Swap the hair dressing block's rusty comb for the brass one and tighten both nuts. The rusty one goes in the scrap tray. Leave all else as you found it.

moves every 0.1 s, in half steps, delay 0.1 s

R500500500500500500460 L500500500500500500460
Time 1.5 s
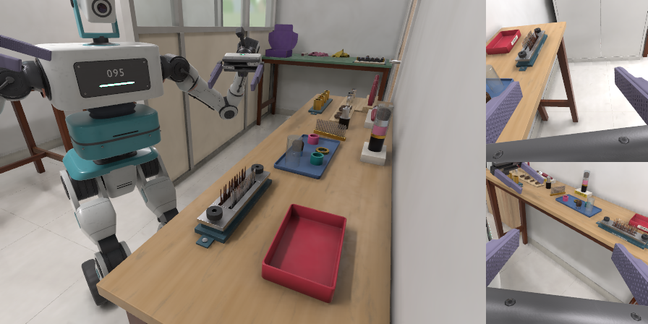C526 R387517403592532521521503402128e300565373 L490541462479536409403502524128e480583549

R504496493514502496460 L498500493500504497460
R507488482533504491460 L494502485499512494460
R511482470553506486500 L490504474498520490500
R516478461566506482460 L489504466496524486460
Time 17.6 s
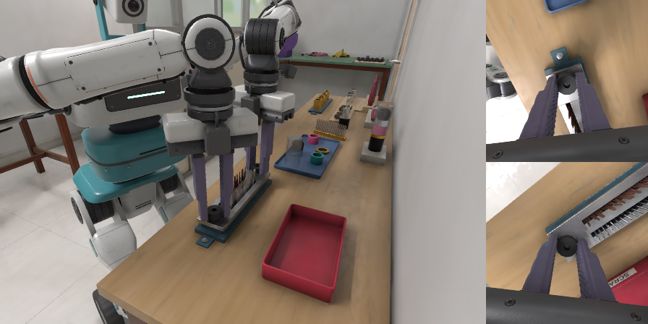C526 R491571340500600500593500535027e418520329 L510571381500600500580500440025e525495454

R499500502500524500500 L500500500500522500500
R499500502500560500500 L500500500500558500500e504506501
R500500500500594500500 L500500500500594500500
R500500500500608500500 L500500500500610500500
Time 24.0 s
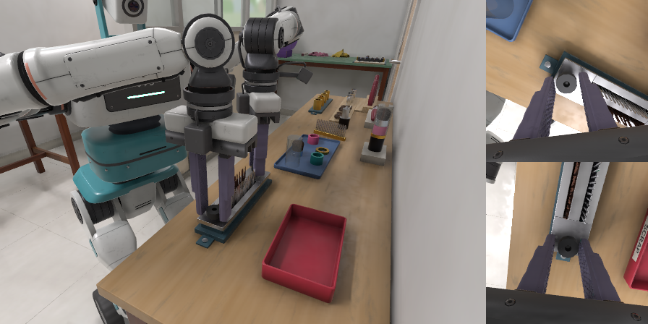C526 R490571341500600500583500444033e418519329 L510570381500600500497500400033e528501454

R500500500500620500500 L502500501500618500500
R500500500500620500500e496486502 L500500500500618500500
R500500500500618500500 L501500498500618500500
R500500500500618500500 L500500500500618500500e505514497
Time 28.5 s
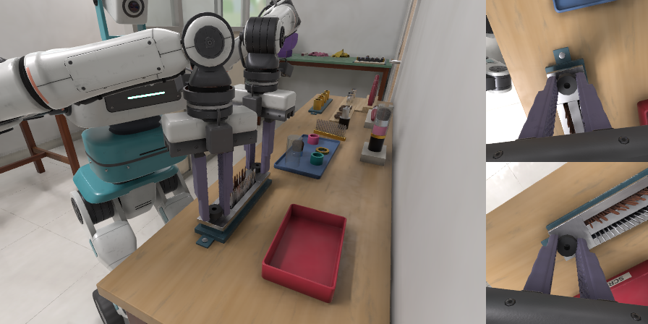C526 R491570340500600500588500547025e418521329 L510570381500600500588500452026e525495454

hold
R500500500
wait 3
R499500502500510500510 L498500499499510502510
R497500503500526500508 L498500499499524502507
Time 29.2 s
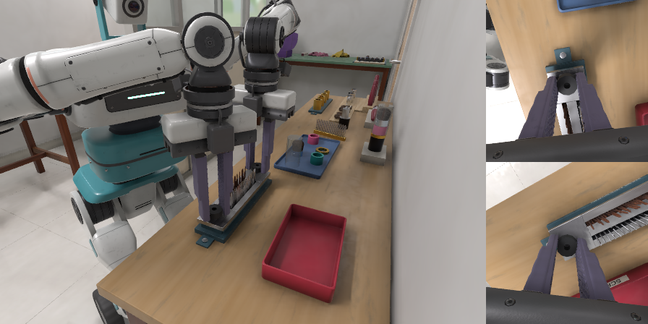C526 R491570340500600500587500548025e418521329 L510570381500600500588500453026e525495454

R497500503502562501500 L498500499500562500500
R499500502500598500500 L498500499500600500500
R500500500500616500500 L498500499500618500500
R500500500500618500500 L498500499499622502500
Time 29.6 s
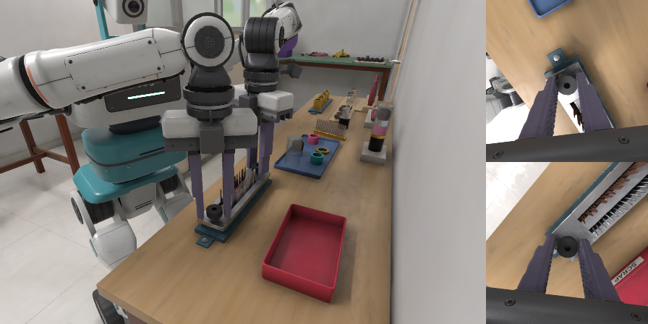C526 R490570341500600500600500496033e418520329 L510570381500600500552500415026e527499454

R500500500500618500500 L498500499499622502500
R500500500500620500500 L500500500500620500500
R500500500500620500500 L500500500500620500500e507516498
R500500500500618500500 L500502500500620500500
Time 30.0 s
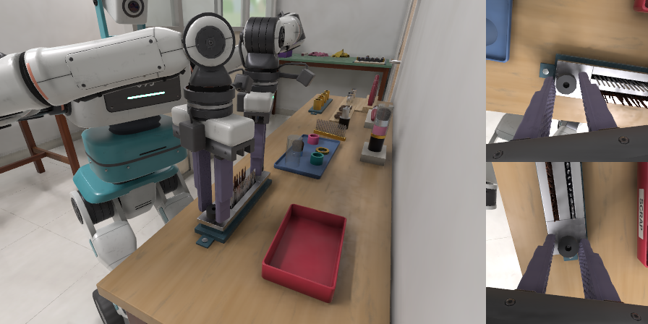C526 R490570341500600500559500419033e418519329 L510570381500600500464500407033e530504453

R500500500500618500500 L500500500500618500500
R500500500500620500500 L502500501500618500500
R500500500498620499500 L502500501498618499500
R500500500498618499500 L500500500498618499500
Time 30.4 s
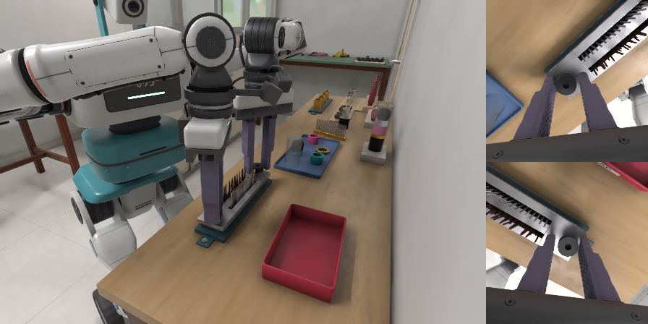C526 R490570341499600500474500404033e418517329 L510570381500600500405500469033e532509453

R500500500500618500500e496486502 L500500500500620500500
R500500500501618498500 L500500500500620500500
R500500500500618500500 L500502500500618500500e503510497
R500500500500620500500 L500500500501618498500
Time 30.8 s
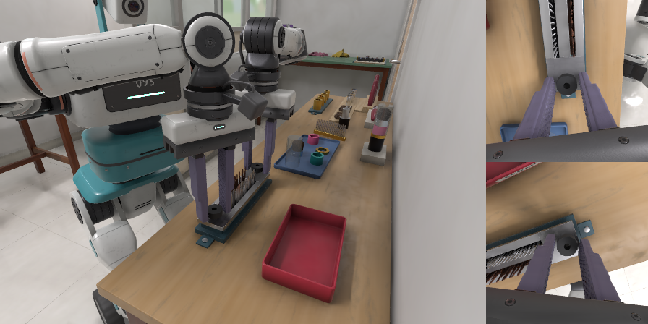C526 R490570341500600500408500460033e417515329 L510570381500600500417500556033e533512452

R501500498500620500500 L500500500500618500500
R500500500500618500500 L500500500500618500500
R500500500500618500500 L500500500500620500500
R499500502500610500500 L498500499500612500500
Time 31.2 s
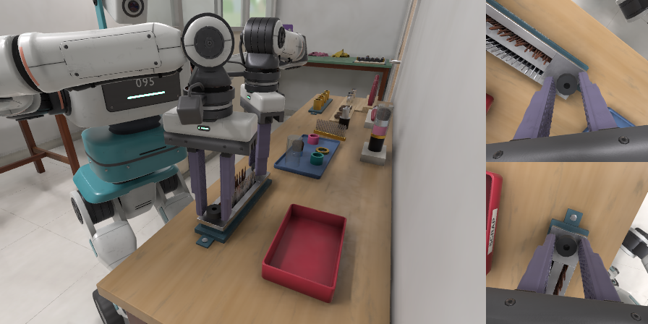C526 R491570341500600500407500536033e417513330 L510570381500600500480500598033e533515452

R500500500500570500500 L500500500500568500500
L500500500501524498500
R500500500500504500500 L500500500
L500500500500500500500
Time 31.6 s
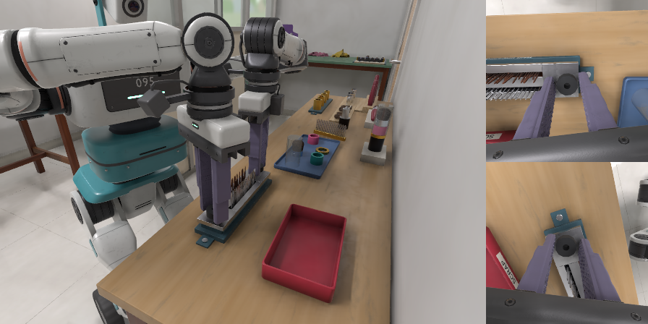C526 R490570341500600500438500579033e417512330 L510570381500600500533500594033e533517451

hold
R500500500500498500467 L500500500500498500467
R500500500500490500500 L500500500500490500500
R500500500500476500500 L500500500500476500500
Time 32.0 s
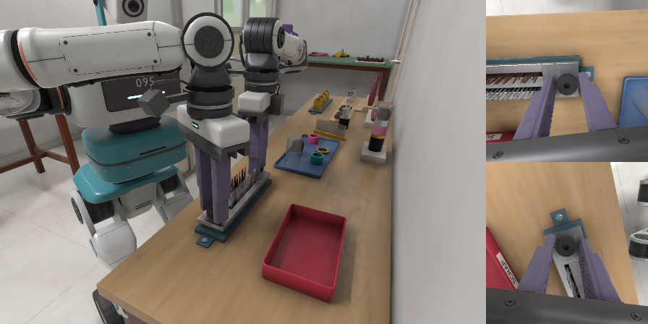C526 R490570341500600500438500578033e417512330 L510570381500600500532500595033e533517451

R500500500500438500500 L500500500500438500500e497486503
R499500502502402501500 L500500500500402500500
R499500502502384501500 L500500500500386500500
R499500502500380500500 L500500500500382500500
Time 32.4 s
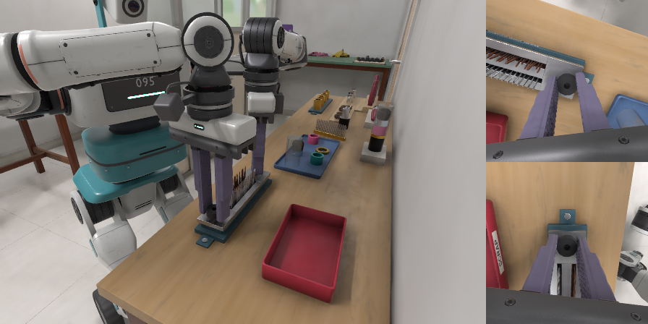C526 R491570341500600500406500535027e417514330 L510570381500600500478500598025e533514452

R499500502500380500500 L500500500500380500500
R499500502499380502500 L500500500500380500500e495480506
R499500502499382502500 L500500500500382500500
R499500502499382502500 L500500500500382500500
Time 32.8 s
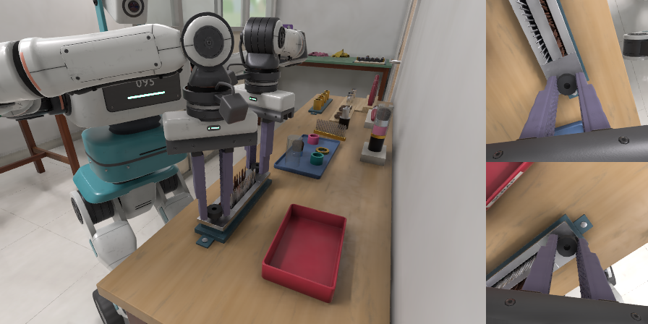C526 R491570341500600500415500448027e417517329 L510570381500600500410500544025e532511452

R499500502499380502500 L500500500500380500500
R499500502499380502500 L499500502500380500500
R499500502499380502500 L497500500500382500500e493478505
R499500502499382502500 L497500500500382500500
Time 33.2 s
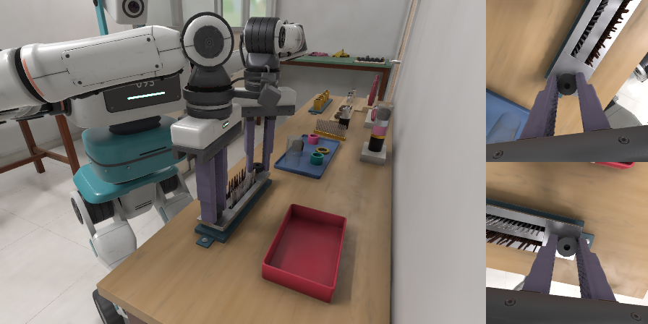C526 R491570341500600500476500403027e418518329 L510570381500600500406500467025e531508453

R499500502499382502500 L497500500500382500500
R500500503500380500500 L497500500500382500500
R500500503500380500500 L497500500500380500500
R500500503500380500500 L497500500500380500500e487472503
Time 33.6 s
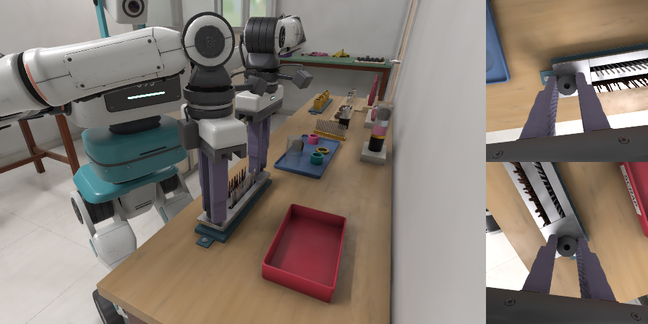C526 R491570340500600500569500428027e418520329 L510570381500600500477500403025e529503454

R500500503500380500500 L497500500500382500500
R500500503500380500500 L498500499500382500500
R499500504500382500500 L498500499500382500500
R497500503500390500500 L498500499500390500500
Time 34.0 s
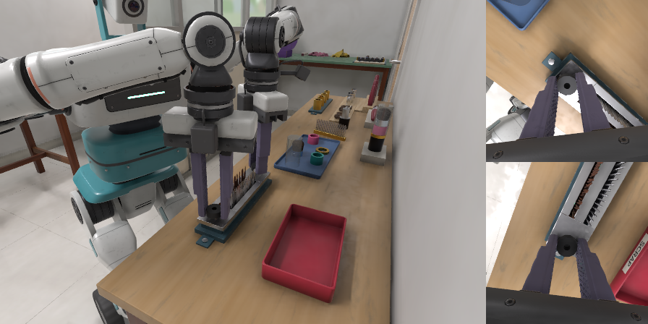C526 R491570340500600500600500509027e419521329 L510570381500600500562500421025e526497454

R497500503500430500500 L498500499500430500500
R497500503500474500500 L498500499500474500500
hold
hold
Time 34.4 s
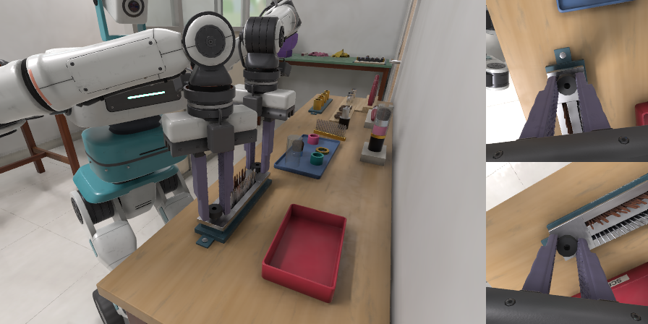C526 R491570340500600500587500549027e419522329 L510570381500600500589500454025e525495454

R500500500500500500500
hold
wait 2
R499500502500510500510e497490500 L498500499500510500510
R497500503500524500506e494480501 L498500499500526500508
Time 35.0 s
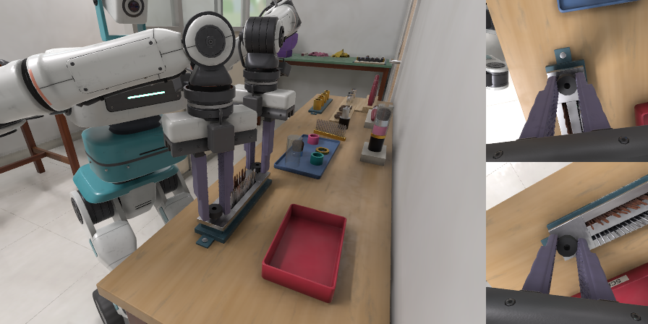C526 R491570340500600500588500547027e419521329 L510570381500600500588500452025e525495454

R497500503500558500500 L498500499499560502500
R497500503500592500500 L498500499500592500500
R497500503500608500500 L498500499500608500500
R500500500501610498500 L500500500500612500500
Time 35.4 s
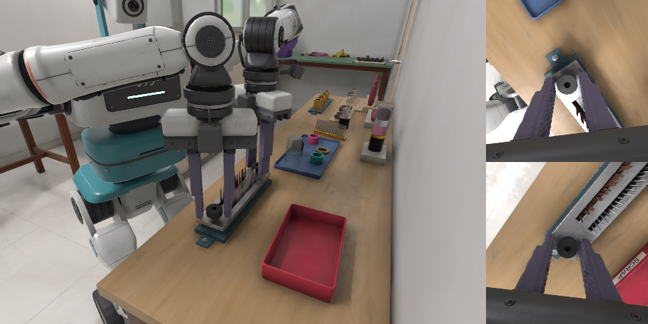C526 R490570341500600499600500499033e418519329 L510570381500600500554500416033e527498454

R501500498501610498500 L500500500500610500500
R501500498500610500500 L500500500500610500500
R500500500500610500500e497486503 L500500500500610500500
R502500501500610500500 L503500500500610500500e505516497
